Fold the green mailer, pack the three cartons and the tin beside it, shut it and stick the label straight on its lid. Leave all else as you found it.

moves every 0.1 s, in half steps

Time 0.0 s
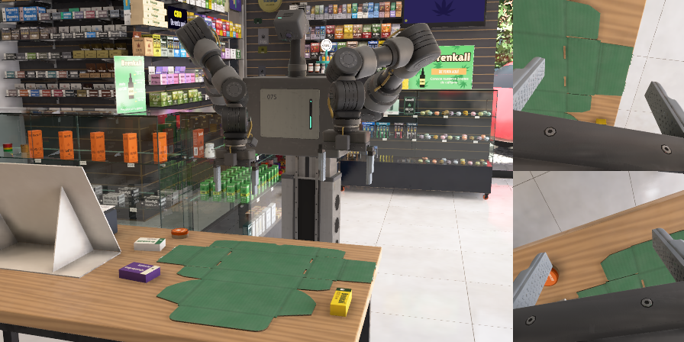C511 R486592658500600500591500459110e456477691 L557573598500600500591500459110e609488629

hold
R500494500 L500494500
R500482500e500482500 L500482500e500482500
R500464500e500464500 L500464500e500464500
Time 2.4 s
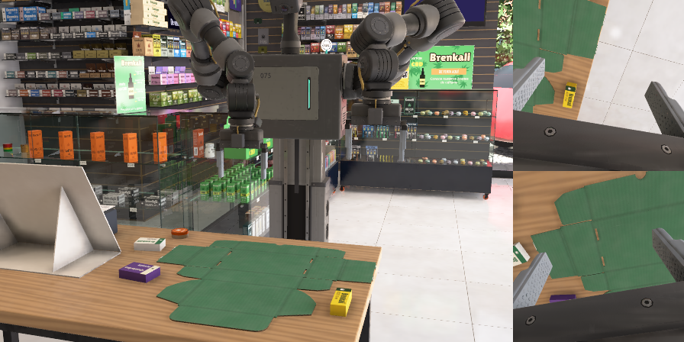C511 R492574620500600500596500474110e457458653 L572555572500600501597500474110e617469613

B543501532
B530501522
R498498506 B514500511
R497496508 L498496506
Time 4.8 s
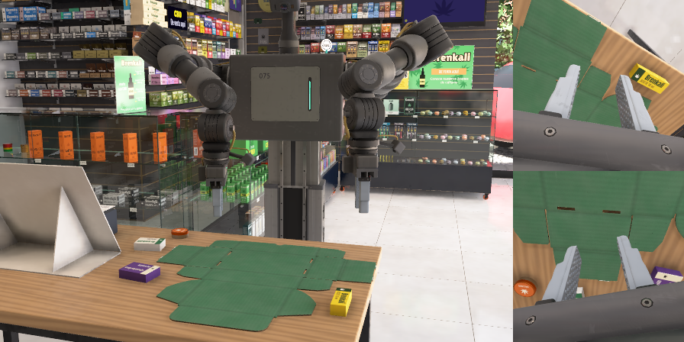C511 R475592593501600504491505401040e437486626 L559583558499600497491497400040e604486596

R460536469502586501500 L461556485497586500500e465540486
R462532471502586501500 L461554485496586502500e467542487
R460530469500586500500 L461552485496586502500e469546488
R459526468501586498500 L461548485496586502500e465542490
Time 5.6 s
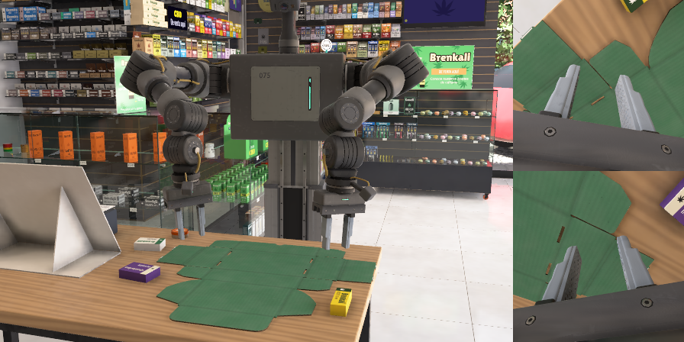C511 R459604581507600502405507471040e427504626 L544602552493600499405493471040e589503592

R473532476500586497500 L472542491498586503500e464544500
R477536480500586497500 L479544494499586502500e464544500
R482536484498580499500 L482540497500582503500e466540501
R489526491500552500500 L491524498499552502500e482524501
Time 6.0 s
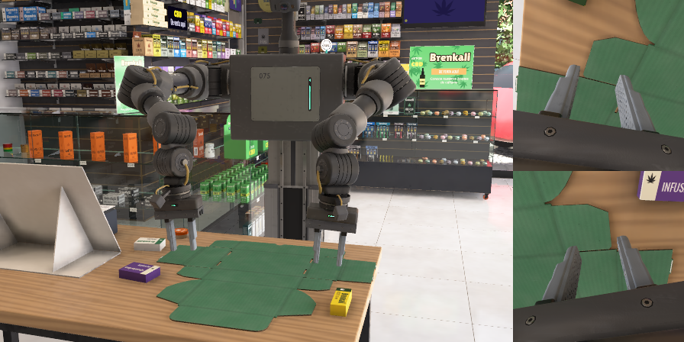C511 R455611577508600498404509526040e424513628 L539611551492600503404491526040e582511592

L497510498499522502500e493510499
hold
L502500501
L500498500500500500500
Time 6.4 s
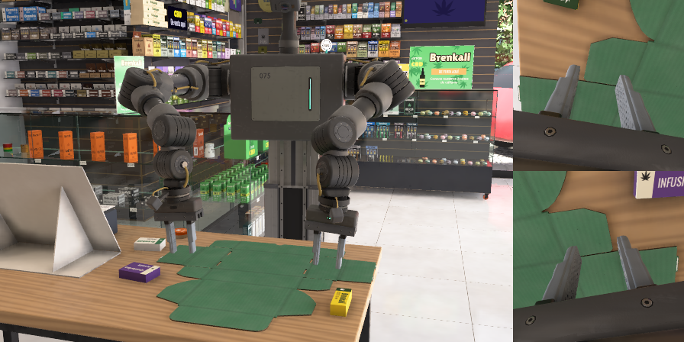C511 R455611577508600498405508530040e423514628 L539611551492600503405491530040e581512592

hold
hold
R502530501 L499530502
R503558502 L498556503e489554504
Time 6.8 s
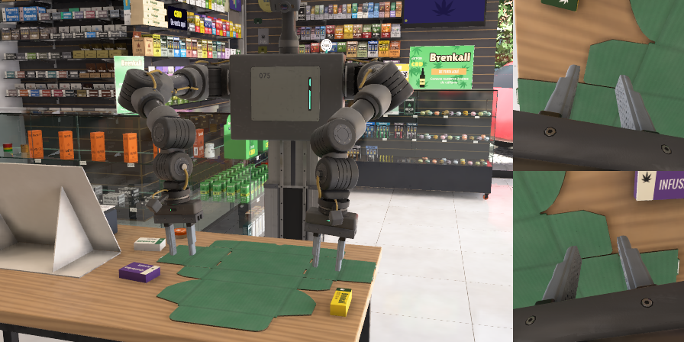C511 R455614578508600498405509530040e424515628 L539614551492600503405491530040e580513592

R503562502 L499562504
R500542497 L500544500
R501526498 L500528500
R500520503 L502518501
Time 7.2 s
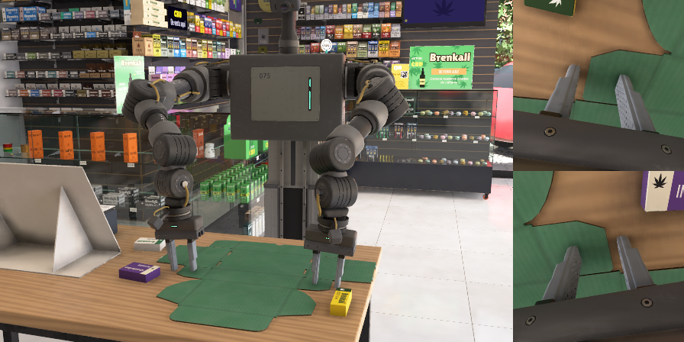C511 R455623577508600498405509530040e426522627 L539623551492600503405491530040e578522593

L499510502
L500506500
R500506500
hold
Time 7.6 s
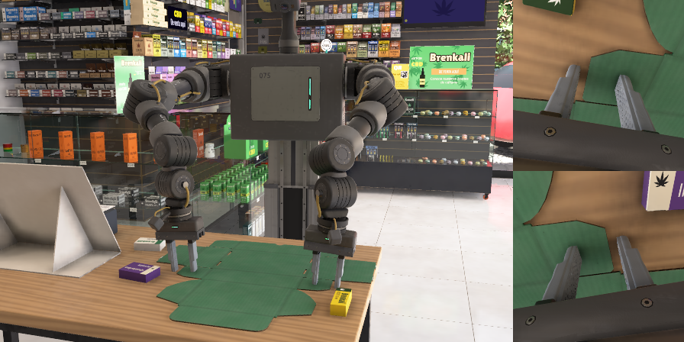C511 R455623577508600498405508530040e427523627 L539623551492600502405492530040e578523593

hold
R506504499 L493504502
R512502497 L486502505
R518502493 L482502507
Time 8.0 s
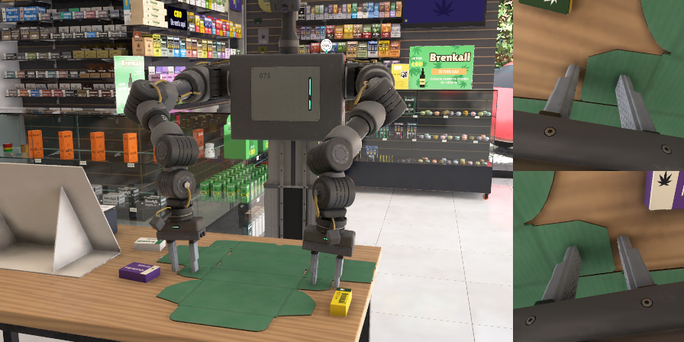C511 R456623577507600498405508530041e427523627 L538623551493600502405492530041e577523593

R521500493 L479500507
R516498495498500496500 L486498505502500504500
R510492497498500493500 L490492503502500507500
R510484497496500489500 L490484503504500511500
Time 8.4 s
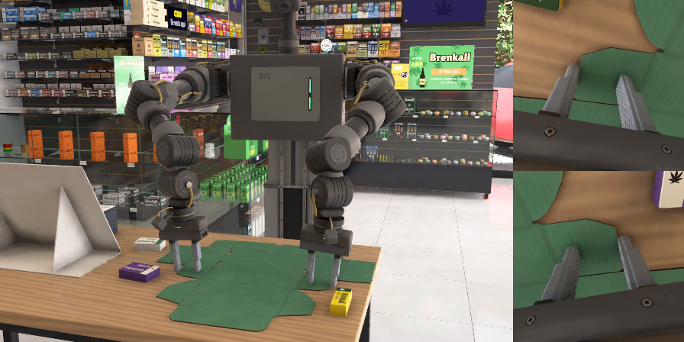C511 R458623577509600497405509530042e428523626 L537623552491600503405490530042e577523593

R511472496494500485500 L489472504503500515500
R515462497495500481500 L485462506505502519500
R519456495494498478500 L481458505506502522500
R529454492493498477500 L473454509509502525500
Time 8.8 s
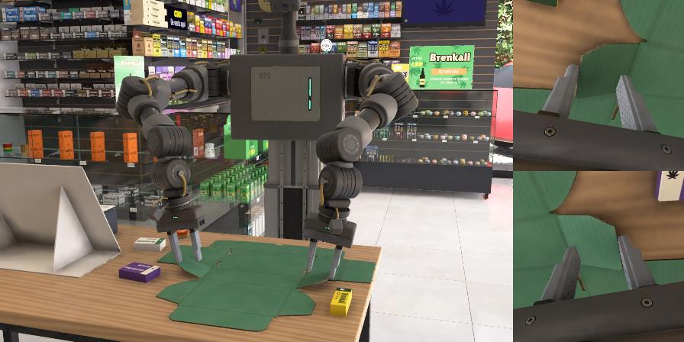C511 R459615576520598494407520530042e421520629 L536615552480598506407479529042e584519592

R536452490491500473500 L464454510509500527500
R547456485490500470500 L453458515509500527500
R557466481492498471500 L443466519509500527500
R570482478492498474500 L430482522509502527500
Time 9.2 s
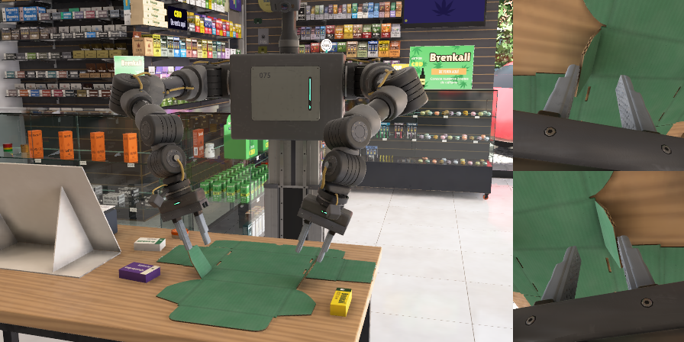C511 R465607574533594489411535529042e415518632 L529606554467594510410465528042e590516591

R577500476494498475500 L426502524509502525500
R576524478494500478500 L427526522508502522500
R567546479497500480500 L433546521509500517500
R552564485498500483500 L447562517508500516500
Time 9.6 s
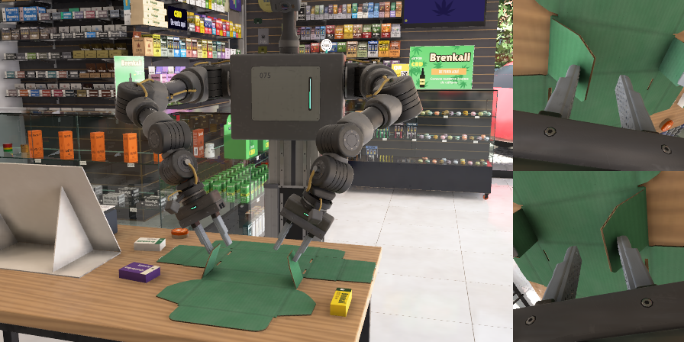C511 R478607571545588486416547527040e418524631 L516607559455588514416452527040e587521592

R546548480495500484500 L451550510505500516500
R533538490495500491500 L467540510
R528534496 L473536515
R518524496 L484524508
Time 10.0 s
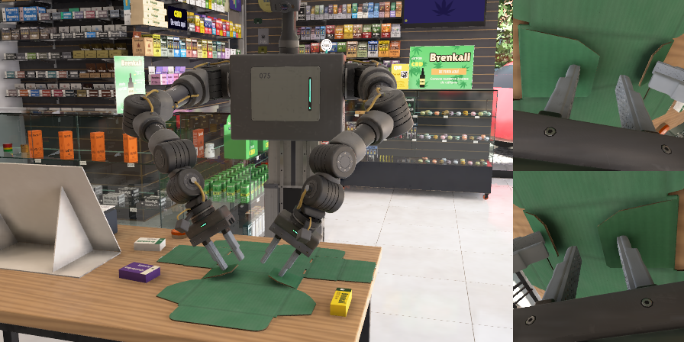C511 R486617568552584484420554525041e423532630 L508617561449584516420446526041e583530593

R505508496502500501500 L494508501
R496470499504500511500 L504470495497500488500
R486438505509500525540 L515436494491500475540
R466416514509500535540e510404480 L535414491489500466540
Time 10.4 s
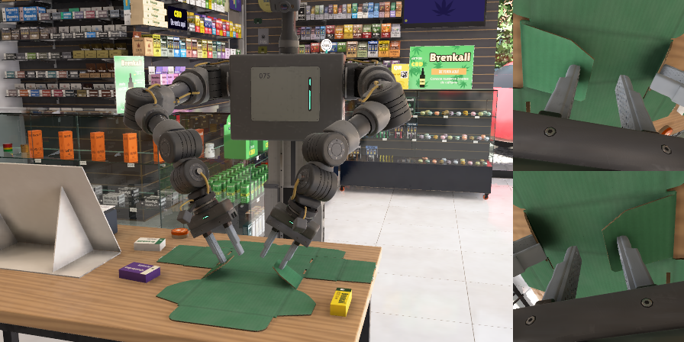C511 R485610568543589487415545527041e425527628 L509610560457590513415455527041e581524592

R447420530510500536540e501402488 L560422494490500464540
R431442550510500533540 L584444502490500467540
R422472571511500529540 L604472512492500471540
R416492586509500527534 L617490522492500474534
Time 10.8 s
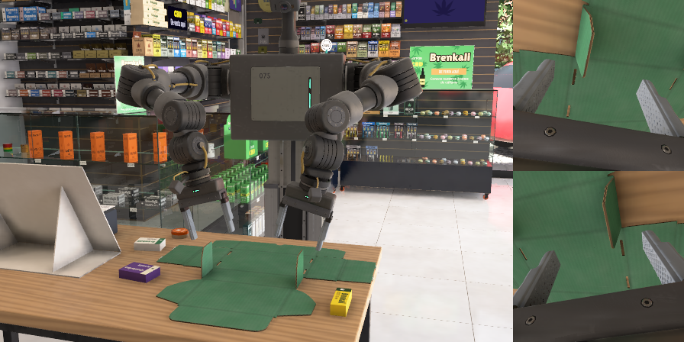C511 R472600579523597493407524529098e422512628 L527600561478597507407476529098e586510591

R418498593509500525500 L619498529493500477500e574462502
R424510598508500522500 L616508537494500478500e576474503
R433520597507500518500 L609520539495500481500e569488505
R442538594506500515500 L601538543497500485500
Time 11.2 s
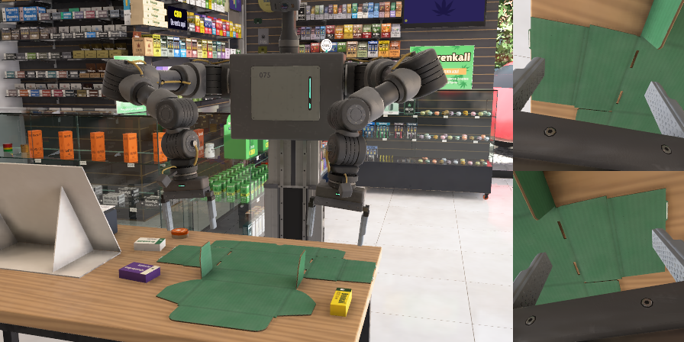C511 R457602597509600497405509530110e411508635 L549602568491600502405491530110e601505592

R451554586506500512500 L591554543497500488500
R468576561 L561574532
R483586535502500504500 L534586519
R493580512 L511580509501500498500
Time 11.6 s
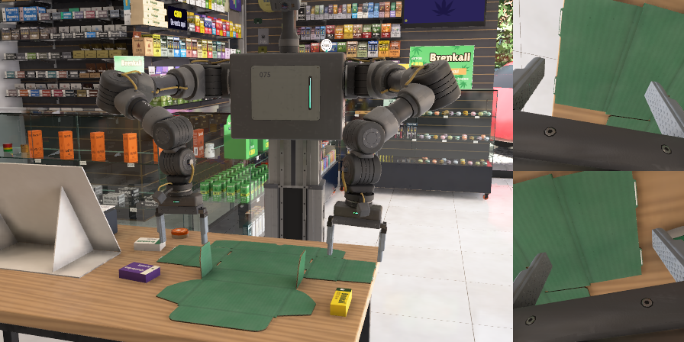C511 R451617608504600499405504530110e405516639 L560617574495600502405495530110e610512593

R499560502 L503560502
R501532498 L498532499
hold
hold
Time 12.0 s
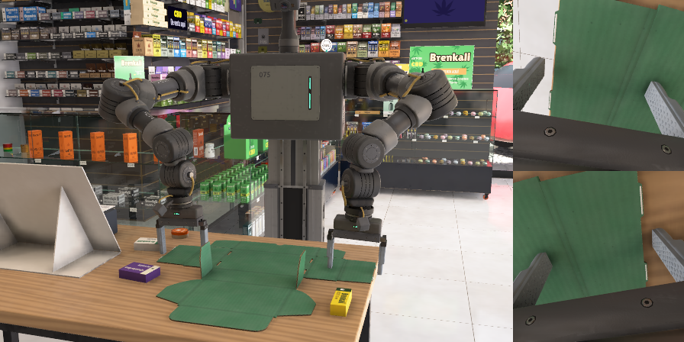C511 R451623608504600499405504530110e406522639 L560623574496600502405496530110e608518593

hold
hold
R504500498 L494500501
R511500496 L489500504
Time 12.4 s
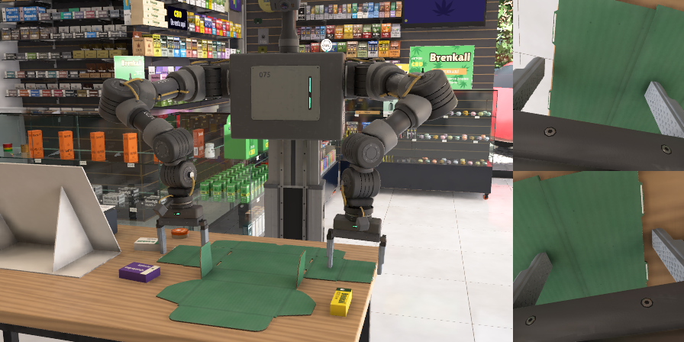C511 R452623608504600499405504530110e407522639 L559623574496600502405495530110e608518593

R514500495 L485500506
R515500497 L486500505
R510496497 L490496503
R507490498500500497500 L496492502500500503500
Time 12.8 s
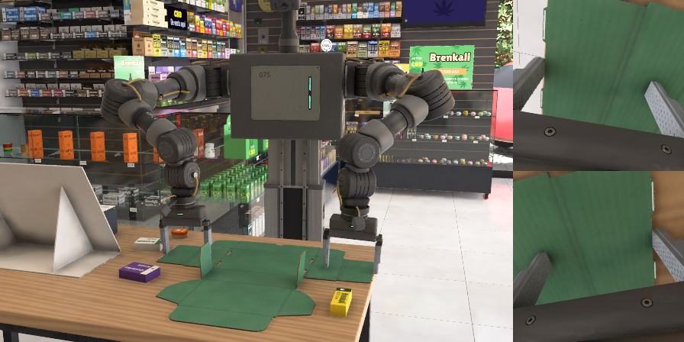C511 R454623607503600499405504530110e408522637 L558623574496600502405496530110e606518593

R505480496498500496500 L495482504
R507472498498500493500 L492472504501502506500
R512462497498500493500 L488462503502502507500
R518454496498500493500 L481456505502500507500
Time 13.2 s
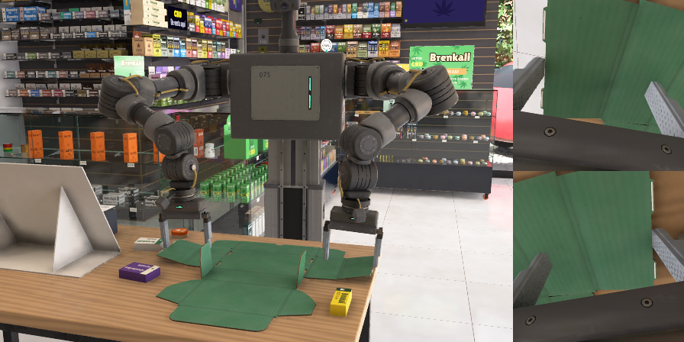C511 R454617607506600498405506531110e406519639 L557617575494600502405494530110e609515593

R527450491498500493500e498466499 L471450508502500507500e501468498
R537450488496498492500e505466494 L463450512501500508500e498466499
R548452484496498492500 L451454515503502510500
R562458479497498490500 L440460519
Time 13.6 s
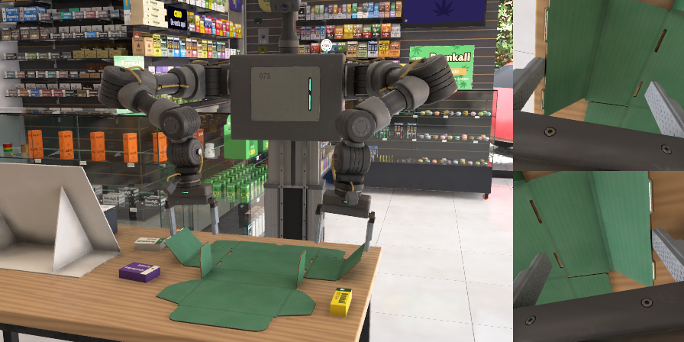C511 R459608606508600497405509530110e408513637 L552608576491600502405491530110e608509593

R574474476497500490500 L427474522504500508500
R581490474497500490500 L418490525503500510500
R582512472497500490500 L418512525504500511500
R578532474499498489500 L420532524504502511500
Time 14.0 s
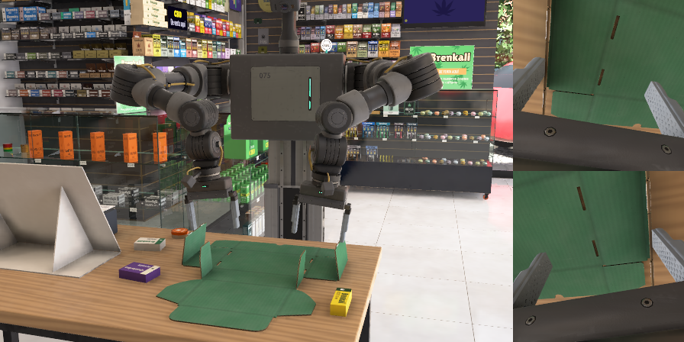C511 R475604601512599496405512530109e417511631 L536604581488599503405488530109e599507591

R567552479 L433552521504502511500
R552566482497500490500 L445566516504500508500
R537572485 L463572509
R526556490 L475556506501500506500
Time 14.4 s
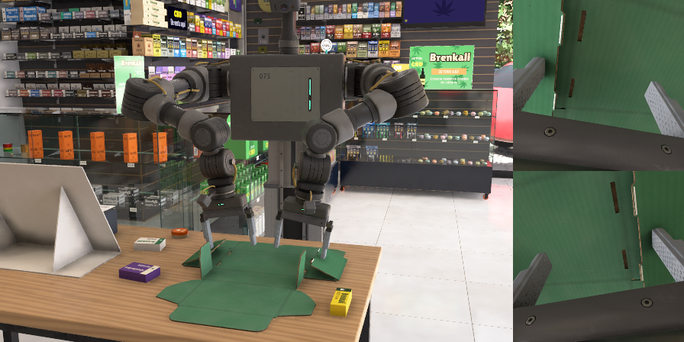C511 R485616597516599495406516530110e425521627 L526616584485599505406484530110e590516591

R513534500 L488534506
R504508501 L496508505
R495466504500500503500e497468498 L506466499500500497500e503470500
R485430506504500505500 L514430495499500494500e506440495
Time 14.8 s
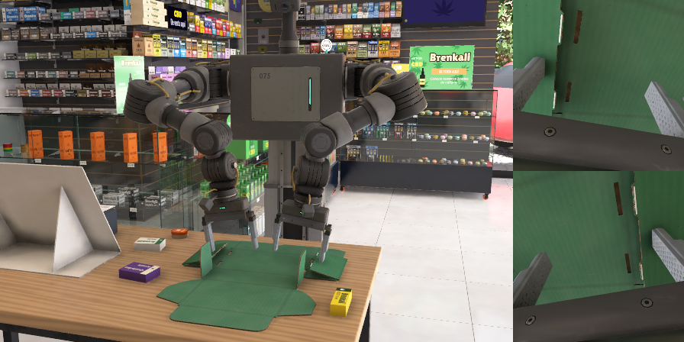C511 R485617597515599495406516530110e426522627 L526617585485599505406484530110e589518591

R471408508504500508500 L529408489496500492500
R463410519504500508460 L542410495497500490460
R468436548502500507460 L556438523498500493460
R476466580501500506460 L566468551499500494460
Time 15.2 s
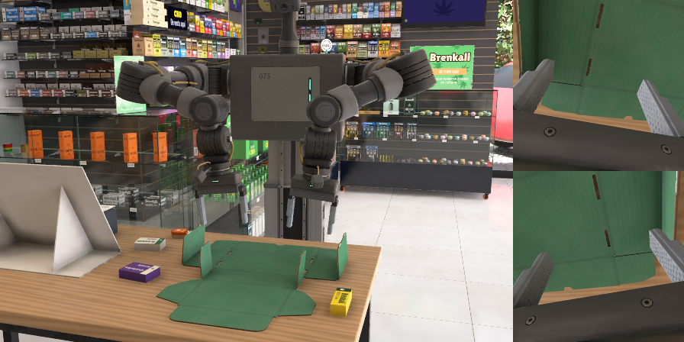C511 R479600604510599497405510530098e422509628 L535600586490599503405490530085e595505591

R480492601502500504460 L575492570500500497460
R483500601500500503460e463496519 L572500571501500498463
R481514597502500501464 L571514568
R480528588 L566530561
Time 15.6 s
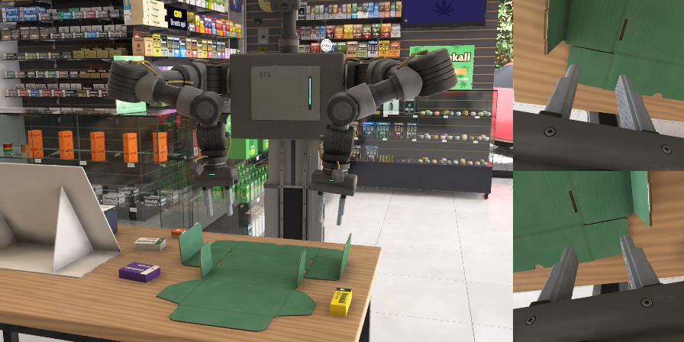C511 R475601623508600497405509530041e415509632 L549601600491600503405491530040e608504593

R481554567 L551552545
R485570542 L533570526e519548502
R491584518 L518582509
R492584507 L510584500
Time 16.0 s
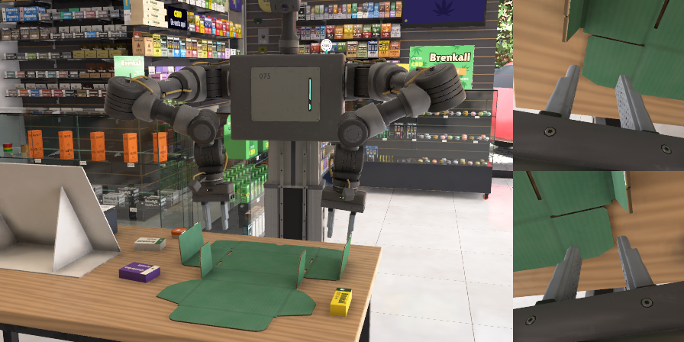C511 R473615631508600498405509530040e411520635 L556615604492600503405491530040e614513594

R496568502 L506570499
R499548502 L502550501
R500526500 L502526501
hold
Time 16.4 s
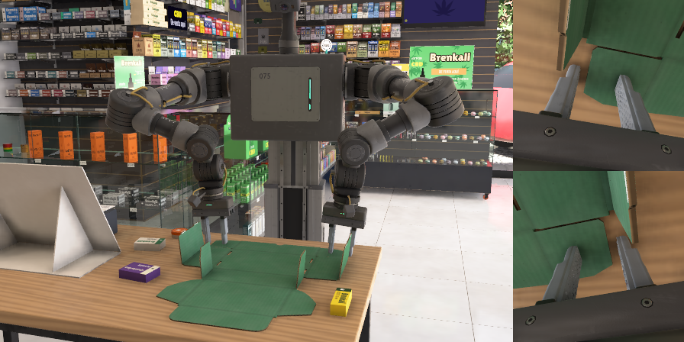C511 R472623631508600498405508530040e411529636 L556623604492600503405491530040e613522594

hold
R507502498e506496495 L493502502
R514502495e512498491 L486502505
R519502495e514496488 L481502505
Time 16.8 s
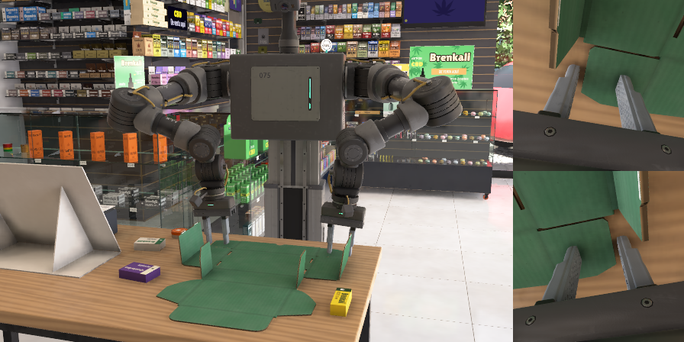C511 R473623630507600498405508530041e413528635 L555623605492600503405492530041e612522594

R516500495e515502491 L481500505
R512498497498500496500e504500498 L484498505500500503500
R508492496498500493500e489500507 L490492503501500506500
R510482497496500489500e476496514 L490482503503500512500
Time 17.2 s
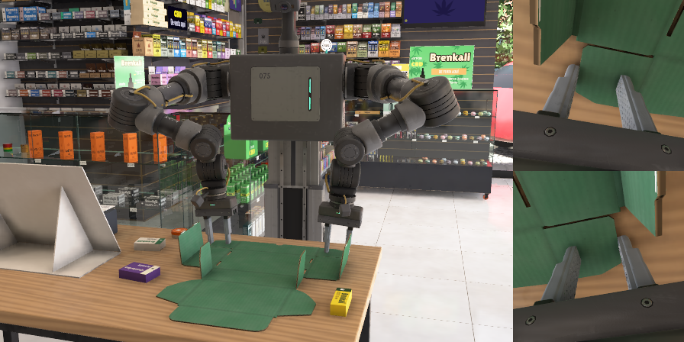C511 R475623630509600497405509530042e414528635 L554623605492600503405491530042e611522594

R511472496495500484500e466488521 L488472503505500516500
R515464497495500481500e460486525 L484464505507500521500
R521458493494500478500 L479458507506500522500
R527454491491500475500 L473454509509500525500
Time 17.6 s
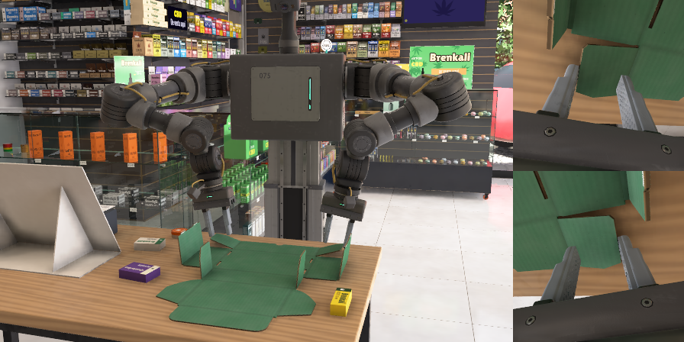C511 R476616630519598494407520530043e407525639 L552616605481598506407480529043e619519595

R537452488491500473500 L464452510509500527500
R548456484490500470500 L453456515510502530500
R559464480490500470500 L441464518510502530500
R570480478492500471500 L430480522509500527500
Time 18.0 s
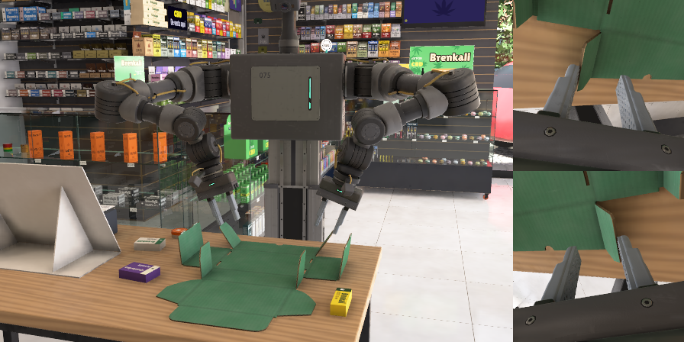C511 R483606627534593488411536528041e401523643 L545606608465593511411464528041e625517598

R577500476492500474500 L424500522509500525500e487532497
R577524476496498476500 L424524522508500522500e478546496
R568546477497498480500 L433546521508500519500e477558497
R555562482498500483500 L448562515508500516500e483568502
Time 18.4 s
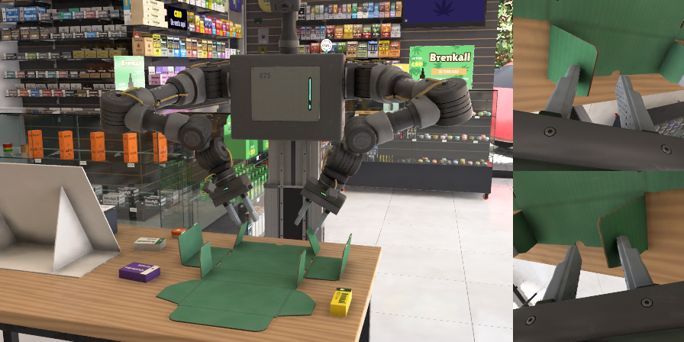C511 R495608624545588486416547526040e405530642 L533608612455588514416453526040e621523597

R547544481493502482500 L453544509507500518500e491554505
R535536491 L466536511
R527536498496500495500 L473536515499500507500
R517526498 L484526508
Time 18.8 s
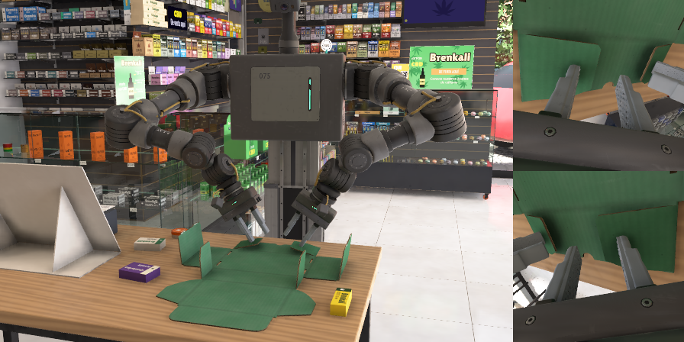C511 R503617621552584484420554525040e408541643 L525617614448584517420445525040e618532597

R504510498502500501500 L496510499498500499500
R490478500504500511500 L511480493495500486500
R477458507509500525500e528426454 L525458491492500474500
R456456514509500535500e535410449 L544454486489500466500
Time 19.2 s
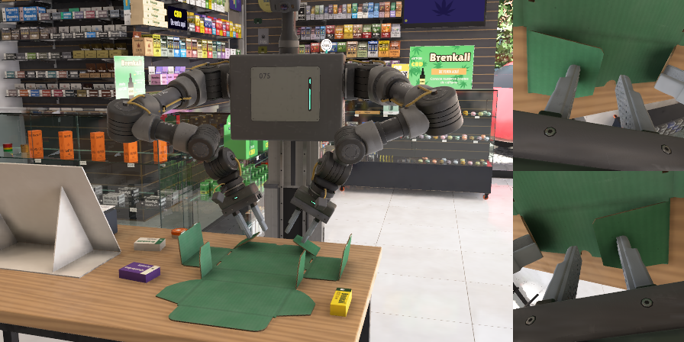C511 R501612622543589487415545527040e411536639 L527612613458590514415455527040e614528595

R440470519511500539500e536416457 L561470484488500463500
R433488521512500540500 L569488480488500460500
R438496521512500540500 L560492481489498461530
R460504525508500532500 L539472482491486465500
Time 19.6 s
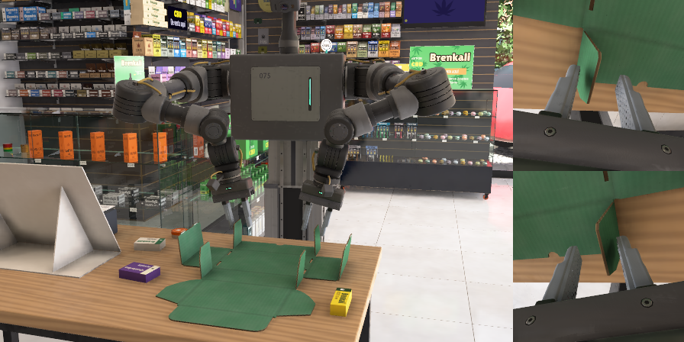C511 R489610626519598494407520530040e418522631 L539609610481598506406480528046e607516592

R485504529503500522500 L515448484495474471500
R500506533499500517500 L492446484497464478500
R504506534499500514500 L476462482499462484500
R506506535499500514500 L466482479500458487500
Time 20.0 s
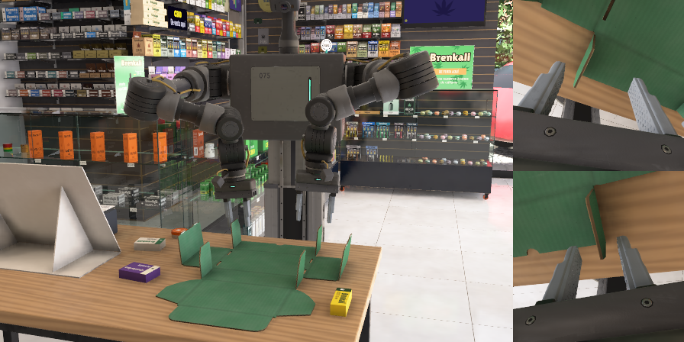C511 R489611632508599494405510530040e427520626 L538600606494600502400494505070e596506591

R507506533499500514500e566482473 L458494475500458490500e440488499
R507506533499502514500e575472472 L454502475501458493500e438496502
R506508532500502513460e573476478 L456504476499458494500
R504508521501500508500e544494489 L460506479498456496500
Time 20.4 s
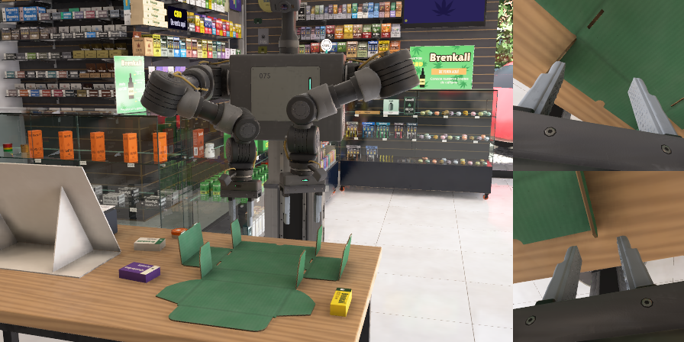C511 R490613639499600493405501530035e440517622 L529600601499600501403499476070e585505592

R501508508 L466510481498458496500
R498508499 L471516482500458497500
R497510498 L474520485500458500500
R500508497 L477522487500456500500
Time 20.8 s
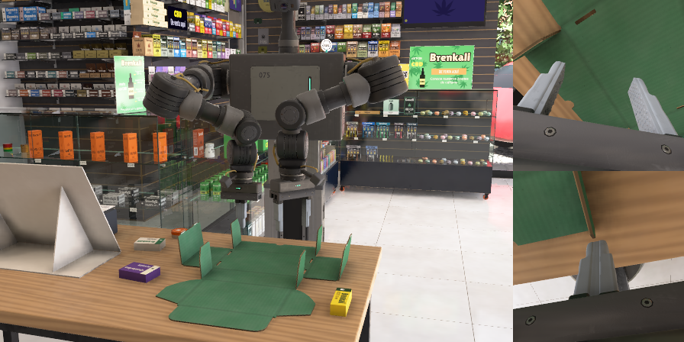C511 R490614639498600493405500530000e442518621 L523604598500600500414500449070e578508592

R501508498 L480520487499456502500
L480520487499458502500
L479520488500458500500
L479522488500458500500
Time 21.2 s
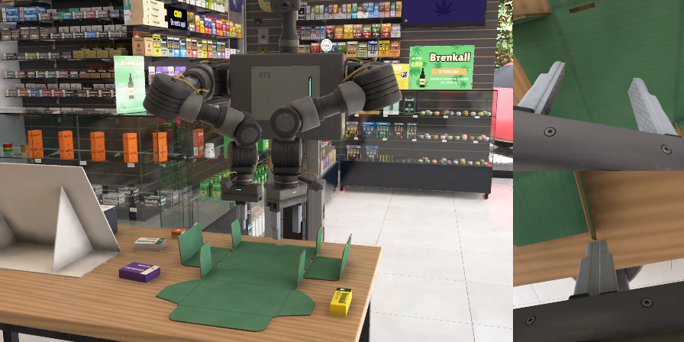C511 R490615638498600494405500530000e442519621 L519608595500600501433500426070e575513593

L479522488500456500500
L480520487500458500500
L480522487500458500500
L481526488498462499500
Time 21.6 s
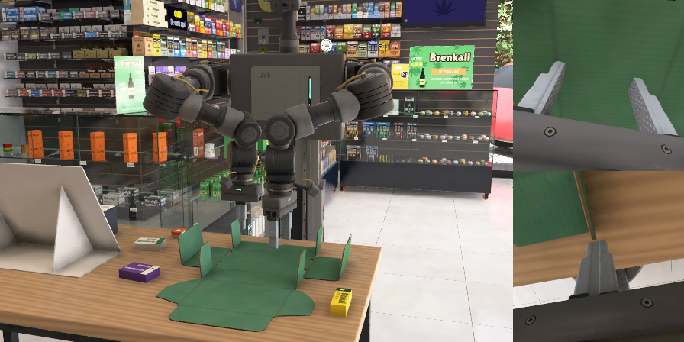C511 R490615638498600493405500530000e442519621 L515612593500600501458501409070e571518594

L482534491498466499500
L486548495500478500500
L495558496499490502500
L501546498499498502500
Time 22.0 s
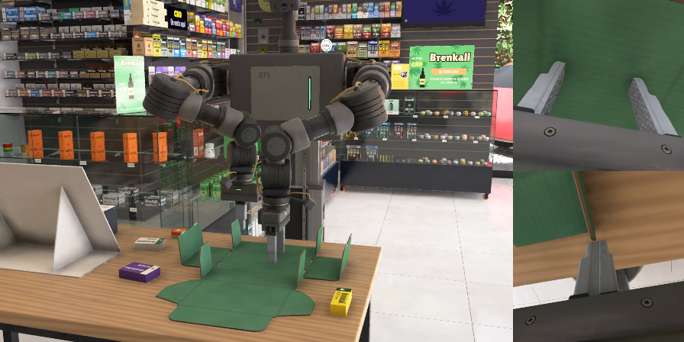C511 R490615638498600493405500530000e442519621 L513622592500600500470500405070e567526595

L502524501
L500510500
L499510502
L499514502
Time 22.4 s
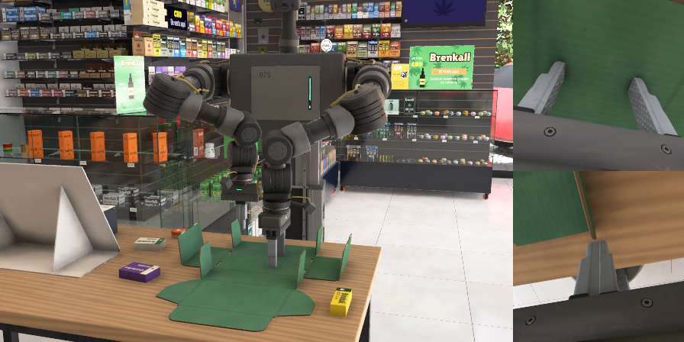C511 R490615639498600493405500530000e442519621 L513623591500600500470500405070e567528596

L499518502e499504502
hold
hold
hold
hold
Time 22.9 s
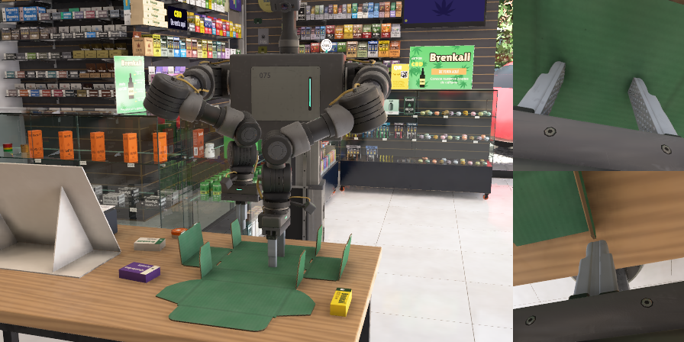C511 R490615639498600493405500530000e442519621 L513623591500600500470500405070e567527596

hold
hold
R498500496
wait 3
R496498489
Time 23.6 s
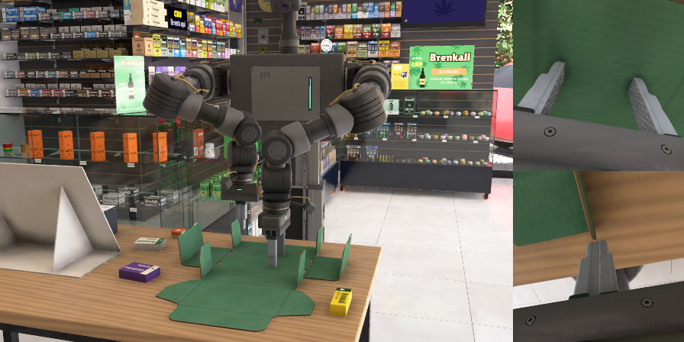C511 R490615638498600493405500530000e442519621 L513623591500600500470500405070e567527596

R495492481
R493484477503500500500
R492476474
R490470464504500498500
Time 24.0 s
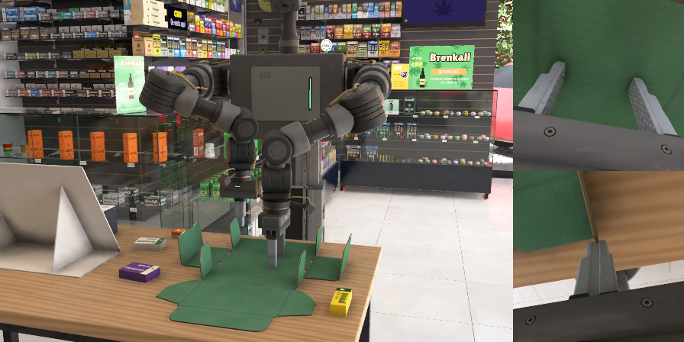C511 R489611635498600495405500530000e439516622 L513623592500600500470500405070e567527596

R490468454504500498500
R489472446506502499500 L502518501
R488476440
R488488437503500500500
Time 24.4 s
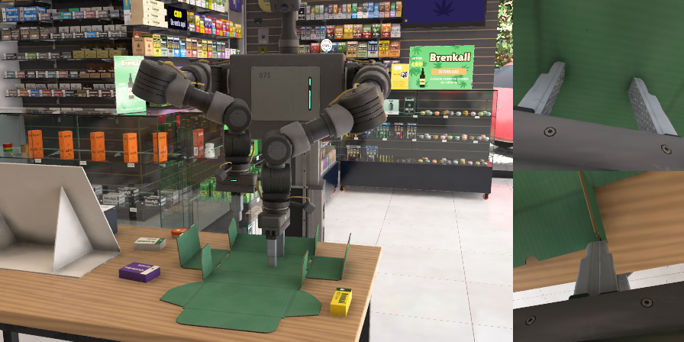C511 R487605626499600499405500530000e434509623 L513623592500600500470500405070e567527596

R488496437504500498500
R486506436
R486518436502500497500
R485528441504500498500
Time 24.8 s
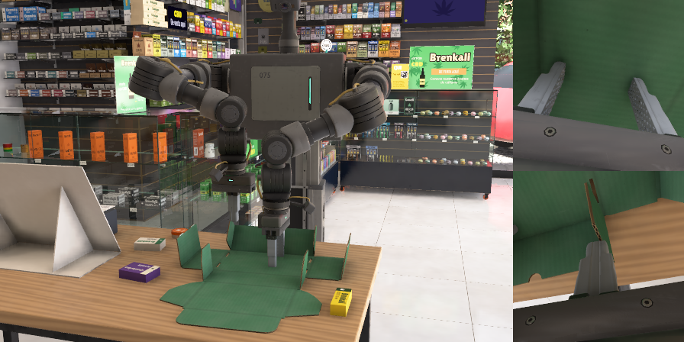C511 R485603615500600502405500530000e432507624 L513623592500600500470500405070e567527596

R485536451
R489534471
R495526491
R496490499
